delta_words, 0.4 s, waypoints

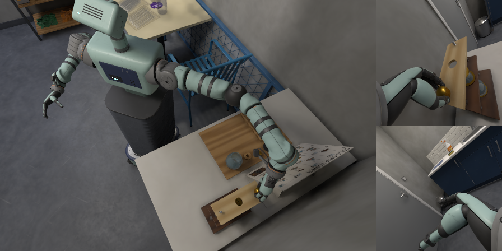R -681 918 573, 48 10 -87, -85 28 -44, 81, tips 13 -10 103, 18 89 104, 3 90 105. L 297 811 155, 0 100 1, 29 -1 96, 20, tips 13 -23 104, 20 -55 105, 5 -56 105. Base. Camera 1115, 2 88 48, 100 -3 0

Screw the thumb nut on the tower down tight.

R right 1 L right 1 down 1 ccw 38 open 5t501502499i500497500m500497500 B500500500
